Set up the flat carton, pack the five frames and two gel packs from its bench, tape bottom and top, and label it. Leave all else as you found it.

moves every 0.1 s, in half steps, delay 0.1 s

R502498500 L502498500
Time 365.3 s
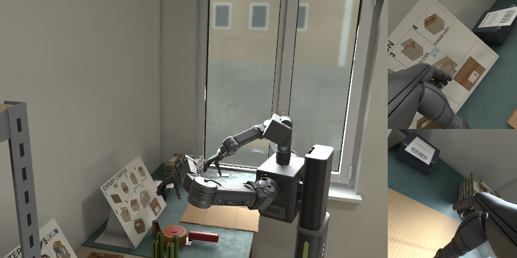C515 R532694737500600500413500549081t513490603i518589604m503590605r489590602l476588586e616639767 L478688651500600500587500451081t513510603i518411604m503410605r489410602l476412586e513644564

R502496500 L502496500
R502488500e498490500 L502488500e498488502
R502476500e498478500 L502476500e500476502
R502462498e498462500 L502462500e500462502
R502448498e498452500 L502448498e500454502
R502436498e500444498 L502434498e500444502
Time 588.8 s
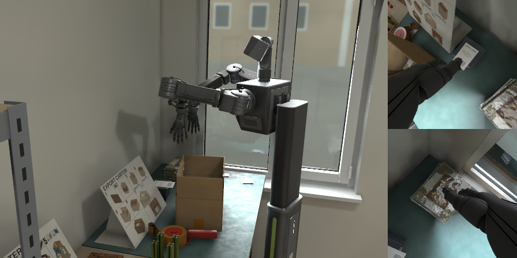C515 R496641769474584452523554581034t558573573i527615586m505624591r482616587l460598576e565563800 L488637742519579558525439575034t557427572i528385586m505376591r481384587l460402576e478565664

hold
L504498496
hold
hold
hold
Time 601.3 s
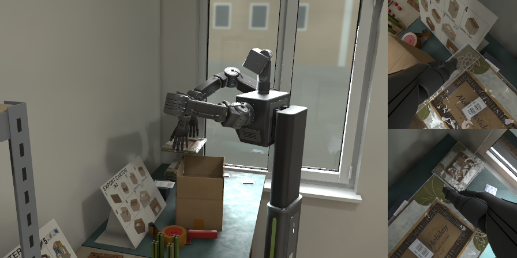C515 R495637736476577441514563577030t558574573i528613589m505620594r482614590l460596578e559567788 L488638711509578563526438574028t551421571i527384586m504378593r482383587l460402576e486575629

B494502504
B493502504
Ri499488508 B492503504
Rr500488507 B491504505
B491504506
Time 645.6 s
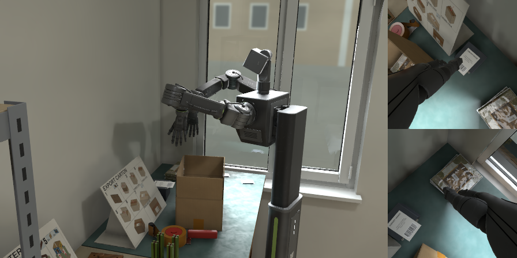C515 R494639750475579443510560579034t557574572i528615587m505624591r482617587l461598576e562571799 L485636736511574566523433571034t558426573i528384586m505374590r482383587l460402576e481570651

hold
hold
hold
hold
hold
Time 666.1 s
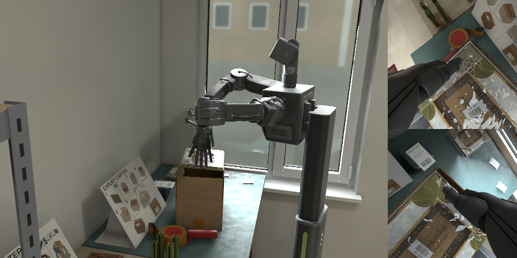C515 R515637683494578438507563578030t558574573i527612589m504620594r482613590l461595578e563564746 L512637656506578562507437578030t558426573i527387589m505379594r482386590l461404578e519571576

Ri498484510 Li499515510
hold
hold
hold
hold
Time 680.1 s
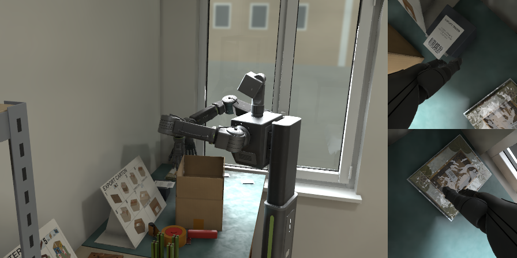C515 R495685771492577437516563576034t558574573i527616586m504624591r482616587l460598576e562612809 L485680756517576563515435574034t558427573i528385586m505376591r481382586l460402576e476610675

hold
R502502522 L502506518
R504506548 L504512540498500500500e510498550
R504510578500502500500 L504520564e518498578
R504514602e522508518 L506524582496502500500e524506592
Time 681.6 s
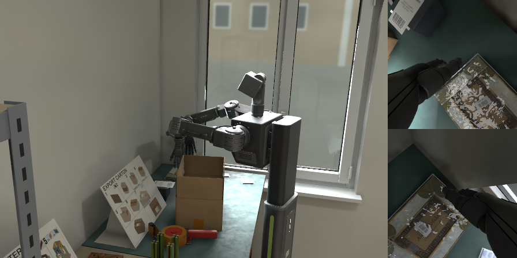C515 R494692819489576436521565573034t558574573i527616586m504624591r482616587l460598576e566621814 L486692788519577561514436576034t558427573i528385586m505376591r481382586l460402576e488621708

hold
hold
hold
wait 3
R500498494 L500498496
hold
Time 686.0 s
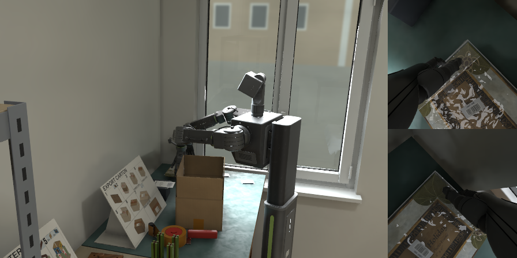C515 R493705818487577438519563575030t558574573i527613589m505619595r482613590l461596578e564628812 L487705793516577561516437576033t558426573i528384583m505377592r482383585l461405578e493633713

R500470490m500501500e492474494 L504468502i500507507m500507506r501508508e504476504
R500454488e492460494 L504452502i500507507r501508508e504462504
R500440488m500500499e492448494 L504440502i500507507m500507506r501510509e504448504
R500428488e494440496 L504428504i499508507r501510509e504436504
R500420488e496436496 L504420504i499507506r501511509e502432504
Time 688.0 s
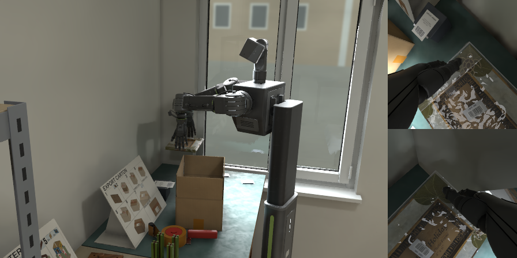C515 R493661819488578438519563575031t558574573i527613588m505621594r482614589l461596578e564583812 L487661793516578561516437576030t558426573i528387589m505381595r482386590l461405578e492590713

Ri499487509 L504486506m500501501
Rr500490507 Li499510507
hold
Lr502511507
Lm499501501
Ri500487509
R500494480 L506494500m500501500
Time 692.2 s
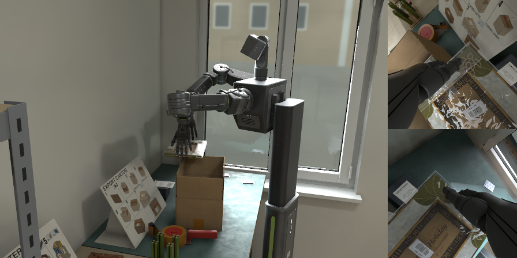C515 R495638723493578438513563577031t558574573i527613589m505621594r482614590l461596578e544562783 L491638696511577562509437577030t558426573i527387589m505380594r482387590l461405578e490572616

R502500490 Li498513510 B492505502
B491505502
B491505501
Ri500486509 Li498513509r501511508 B490505501
Li499512509 B490505501
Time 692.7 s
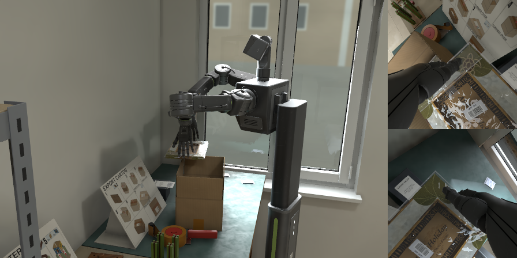C515 R497638718494578438512562577030t558574573i527612589m505620594r482613589l461596578e546562778 L493639691511577562508437577030t558426573i527387589m505380594r482386589l461405578e493572611

Rr500489508 Li499512508 B491504502
Rr500490508 Lr502511509 B492504502
B493504501
Li498514509 B493504501
Li498515509r501511508 B494503501
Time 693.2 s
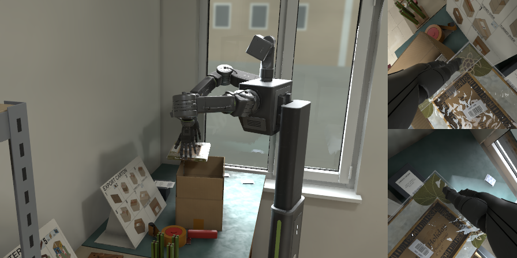C515 R499638713494578438512563577030t558574573i528612589m505620594r482614590l461596578e548562773 L496639686510577562508437577031t558426573i528387588m505380594r482386590l461405578e495572606

Ri499487510 Lr501510507 B496502501
Rr500489508 B497501500
Li498514509r501511507
Li498514510
Ri499486509 B499501500
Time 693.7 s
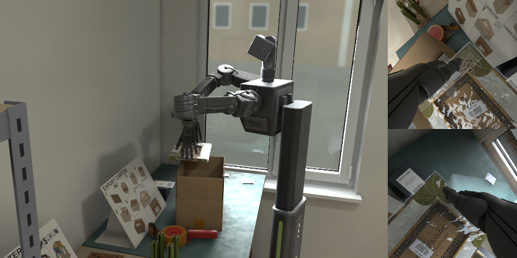C515 R500638712494578438512563577031t558574573i528613589m505621594r482614590l461596578e549562772 L497638685510577562508437577030t558426573i527387589m505380594r482386590l461405578e496572605

Lr502511508 B498502501
Rr500488508 Li499515510 B496502501
B495503501
B493504501
B492504501
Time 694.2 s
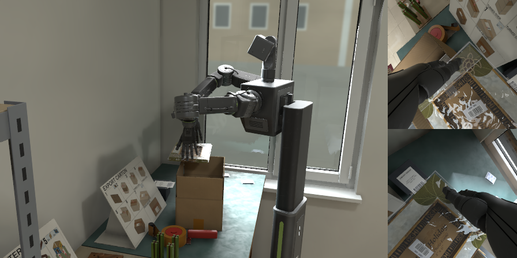C515 R501638709494578438511562577030t558574573i527613589m505620594r482614590l461596578e549562769 L498638682510578562507437577030t558426573i528387589m505380594r482386590l461405578e498572602

Ri499486508 B491504501
Lr501512508 B491504501
B491505502
Rr500489507 B491505502
B491505502
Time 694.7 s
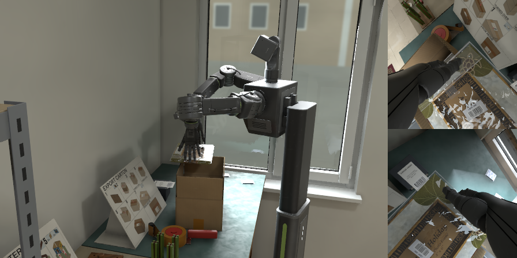C515 R504638704495578438511562577030t558574573i527612589m505620594r482613590l461596578e552562764 L501638677510578562507437577030t558426573i528387589m505380594r482386590l461405578e501572597

Ri499487509 Li498516510 B491504501
B492504501
B493504501
Li498515510 B493504501
Ri499486510 B494503501
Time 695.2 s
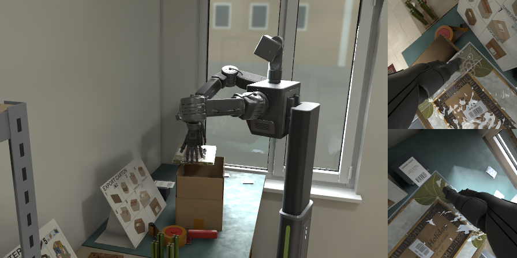C515 R506638699495578438511562577031t558574573i527613588m505621594r482614589l461596578e554562760 L503638672509578562507437577030t558426573i527388589m505380594r482387590l461405578e504572592

B496502501
Rr501488508 Lr501511507 B497502501
hold
hold
Ri500485510 Lr501510507 B499500500
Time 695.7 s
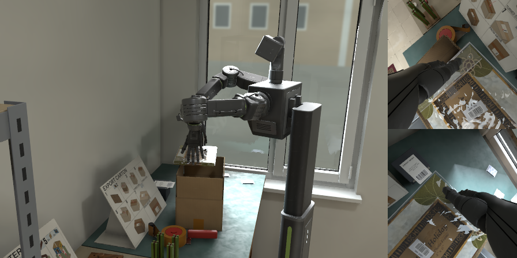C515 R507638697495578438511562577031t558574573i527613589m505621594r482614589l461596578e554562758 L504638671509578563507437577030t558426573i527388589m505380594r482387590l461405578e505572590

Rr501488509 B497501500
B496502500
B495503501
B493504501
B492504501
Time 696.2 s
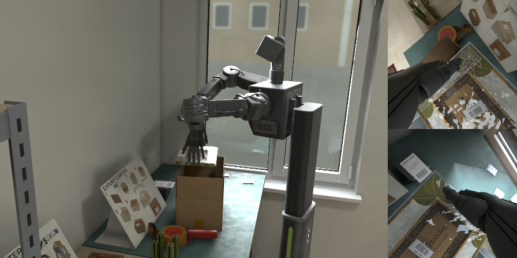C515 R508638695495578438510562577031t558574573i528613589m505621594r482614590l461596578e555562756 L505638668509578562506437577030t558426573i527387589m505380594r482387590l461405578e506572588

Lr502510508 B492504501
B491504502
Ri499485509 B491505502
Rr500488508 B491505502
B491505501
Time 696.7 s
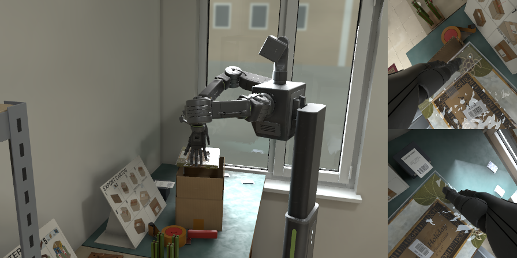C515 R510638690496578438510562577030t558574573i528612589m505620594r482614590l461596578e557562751 L508638663509578563506437577030t558426573i527387589m505380594r482386590l461405578e509572583

B491505501
Lr501511507 B492504501
Ri499486509 B493504502
B493503501
B494503501
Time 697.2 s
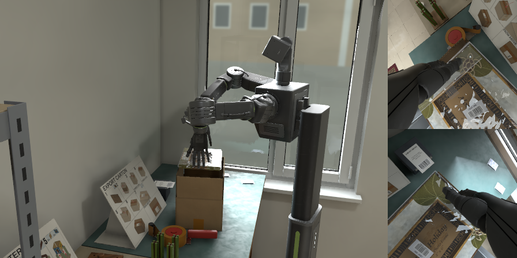C515 R513638685496578438510562578030t558574573i527612589m505620594r482613590l461596578e559562747 L510638658508578563506437577030t558426573i527387589m505380594r482386590l461405578e512572578

B496502501
hold
Li498516510 B499500500
B498501500
Ri499487509 B497502500
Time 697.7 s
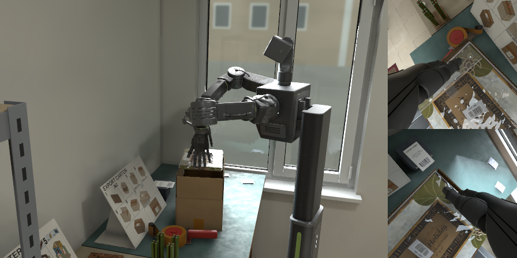C515 R513638684496578438510562578030t558574573i527612589m505620594r482613590l461596578e560562745 L511639657508578562505437577030t558426573i527387589m505380594r482387590l461405578e513572577

Rr501489507
hold
hold
Lr501510507
hold
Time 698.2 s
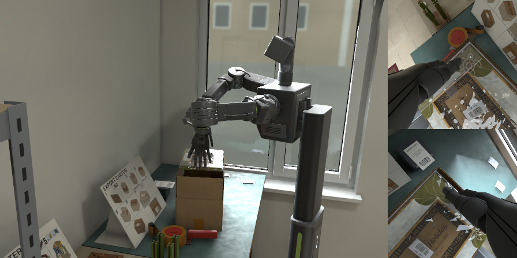C515 R514638683496578438509562578031t558574573i527613589m505621594r482614589l461596578e560562745 L511638656508578563505437577030t558426573i527388589m505380594r482387590l461405578e513572576

Li499515509
Ri500485510
hold
Lr501509507
Rr500488508
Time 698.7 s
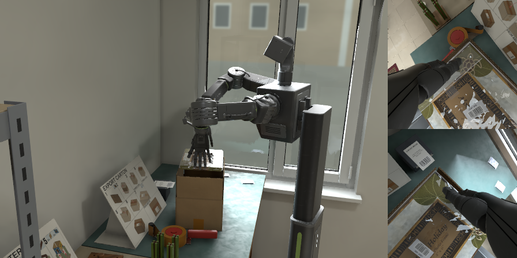C515 R514638683496578438509562578030t558574573i528613589m505621594r482614590l461596578e560562745 L511638656508577563505437577030t558426573i528387589m505380594r482386590l461405578e513572576

hold
hold
hold
R504512488i499486510e496526502 L506510508
R506526486r500488509e494542504 L508526506i498516510r501510507
R506548486i499485510e492566506 L508548506
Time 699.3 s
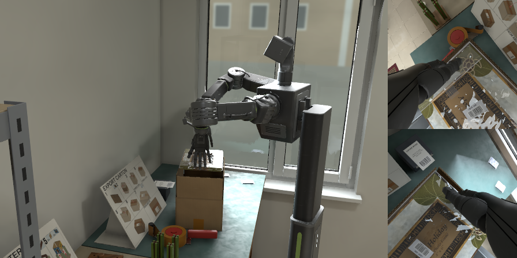C515 R514639683496578438509562578031t558574573i528613589m505621594r482614590l461596578e560564745 L511640656508578563505437577030t558426573i528387589m505380594r482386590l461405578e513573576

R504566486e492578504 L506566508
R504580488e492590502 L506578508
R504588488i499485509r500488508 L506586510i498516511
R506590488e502598500 L506588510e482536524
R506590488e504596496 L506588510e484546522
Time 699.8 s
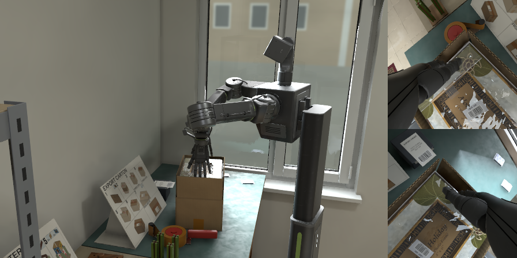C515 R514654683496578438509562578030t558574573i527612589m505620594r482613590l461596578e559579746 L511655656508578563505437577030t558426573i527387589m505380594r482386590l461405578e510576580

R506588488e506596494 L506586510e490550520
R504586488i499486509e510592490 L506584510
R504584488e512590486 L506580510
R504582488e516592484 L506580510
R506588488e522598480 L506584512
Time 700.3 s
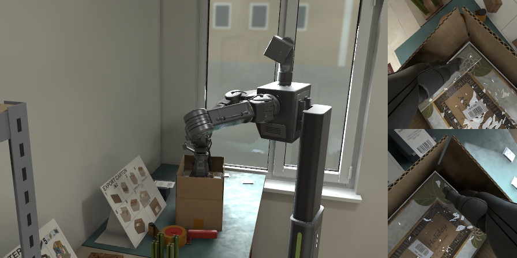C515 R514671683496578437509563577030t558574573i527612589m505620594r482613590l461596578e561596745 L512671656508578563505437577030t558426573i527387589m505380594r482386590l461405578e508585584

R504592488r501489507e528602476 L504590512i499517511
R504586488e528596472 L504584512r502511507
R504574488i499487509e528582472 L504572512
R506554488e522564476 L506552512
R506538488e518546482 L506534512r501510507
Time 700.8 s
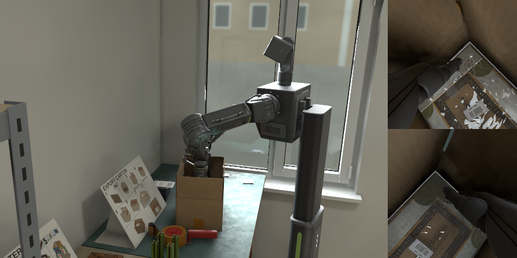C515 R514686683496578438509563577030t558574573i527613589m505620594r482613590l461596578e566612741 L512687656508578563505437577030t558426573i528388590m505380594r483387590l461405578e506591590

R506522488r501489508e510530486 L504518512i498516510
L504508512r501509507
Lr500509507
Ri499486509 Li498515509r500508506
hold
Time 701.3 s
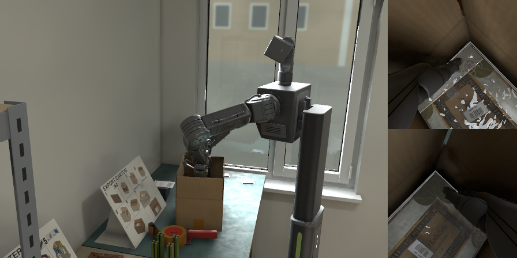C515 R514689683496578438509562578030t558574573i527612589m505620594r482613590l461596578e567615740 L512689656508578562505438578029t558426573i527389590m505380594r482388591l461405578e505593592

Li498514508
Ri500489507m500503498r500493506l499502498 Li498512507m500498499r500506504l500499499
R502500492i500490507r500493505 L504500508i498510506m500497498r500504503l499498498
R504500498i500490506m500502498r500494505 L504500502i499509506r500503502e508508488
R504500504i500490507 L504500496i499509506r500503502e512508478
R504500506i500491506r500495504e502494510 L502500492i499508506r500502502e514510476
R504500504i500493505 Li499507505r500501501
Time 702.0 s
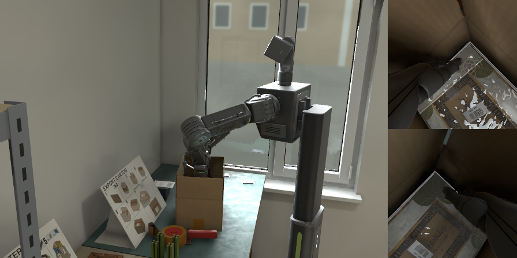C515 R514689684496578437510563577031t558574573i527611590m505623592r482612591l460598576e567615740 L512689655508577563506437577030t558426573i527390590m505377592r482388591l460403576e507594589

Ri500495504r500498501 Li499505504r499499500
Ri500496503r500499500 Li500503503r500496497
Ri500498502r500500499 Li500501502r500496496
Ri500499501r500501499 Li500500501r500497497
Ri501500500r500502498 Li500499500
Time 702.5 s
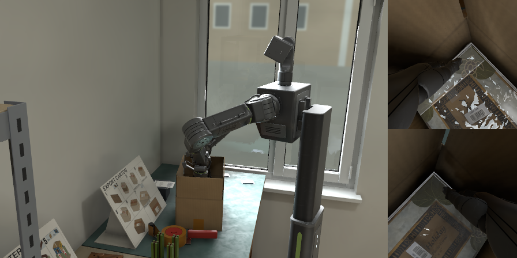C515 R514689684496577436509564577031t558574573i528610591m505623592r482611591l460598576e567614741 L511690655508577564505436576030t558426573i527390592m505377592r482385589l460403576e507594588

Ri501500500r500503498 L504498500i500499499
Ri500501500r500503498 Li501499498
R504498502i500502499m500501499r500503497 Li501498497m500499499r500499499l500499500
R504496504i500502498r500502498 L502498500i501496496
R504490506i500502497 L502492500i501496495
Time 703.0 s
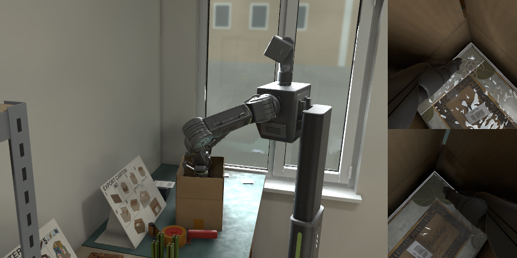C515 R514689684496577436509564576032t558574573i528613589m505624591r482615588l460598576e567614741 L512689655508576564505435576030t558426573i527389592m505377592r482384588l460402576e508594588

R502480506i500503497e494482510 L502482498i501494494
R502462502i500504495e488464514 L504462500
R502440498e482446518 L504440502i500495495m499499498
R502414492e474422518 L504414504
R502390488e468398518 L504390508
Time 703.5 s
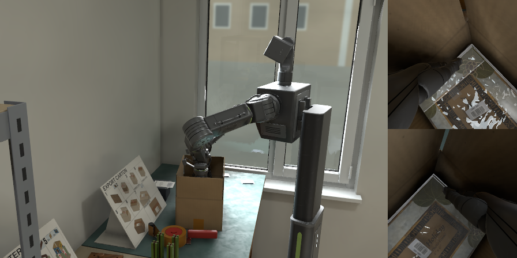C515 R514683684496577436509564576033t558574573i528614588m505624591r482617587l460598576e565607744 L511683655508576564505435576032t558426573i528385587m505377592r482383587l460402576e509590585

R502370488e466380514 L504370508m500497498
R504356492e472370514 L506356508
R504348496e482362514 L504346506m501500501
R504342498 L506342504
R504352500e500368506 L506354502
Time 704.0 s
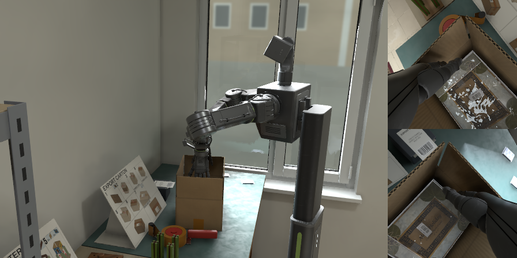C515 R514657683495577436509564576033t558574573i528614588m505624591r482617587l460598576e560583748 L511658656508576564505435576034t558426573i528384587m505375590r482383587l460402576e513581577

R506374498e502384496 L506376502
R504410500e504412494 L506410502m500501500
R504448498 L504448500
hold
L502490502
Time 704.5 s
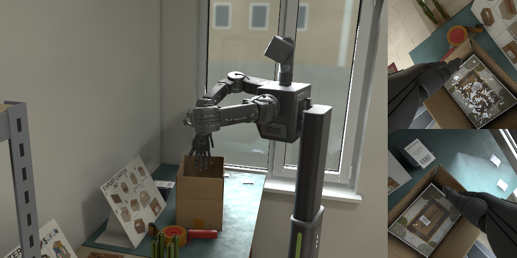C515 R514637682496577436509564576033t558574573i528614588m505624591r482617587l460598576e561567747 L512638656508576564505435576033t558426573i528384587m505377591r482383587l460402576e515577574

hold
hold
R504498502
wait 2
R504498504 L504500504
R504498506
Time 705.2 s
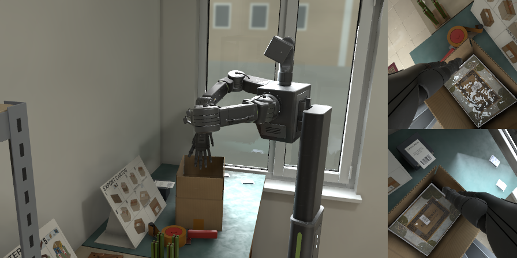C515 R514637682496577436509564576033t558574573i528614588m505624591r482617587l460598576e561567747 L512637656508576564505435576033t558426573i528384587m505376591r482383587l460402576e515577574

hold
L504498502
hold
hold
R504500500 Lt501501500i500501500
Lt505512507i498505505m500502503r500501501
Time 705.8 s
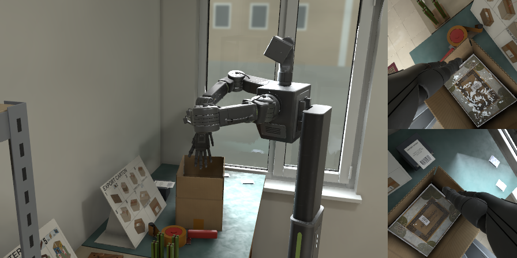C515 R514637683496577436509564576033t558574573i528614588m505624591r482617587l460598576e561567748 L512637656508576564505435576033t558426573i528384587m505376591r482383587l460402576e515577574

Lt501537523i494513511m499512509r502506505l502501501
Lt479563532i492516512m499523513r505512509l507504505
Lt458570524i492517510m498526511r506518511l510508508
Lt455553511i495515508m499522506r506516509l513508508
Lt473529500r504514506l510506505
